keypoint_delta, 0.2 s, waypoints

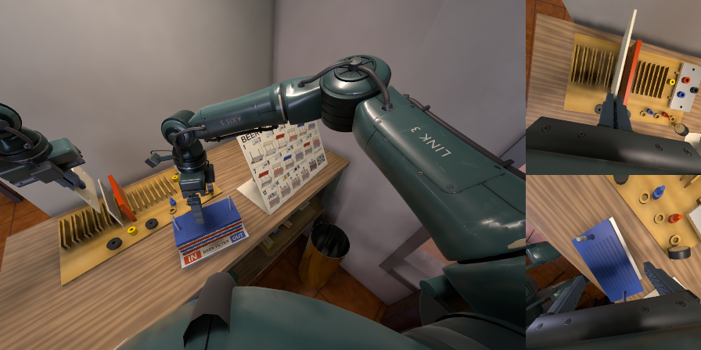R -165 371 300, -4 100 -9, -22 7 97, 103. L -471 316 313, -14 97 22, 74 -5 67, 3. Base. Camera 503, 0 67 74, 100 0 0

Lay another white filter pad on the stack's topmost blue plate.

R501486513472492487510504491 L514491493520496511527500518
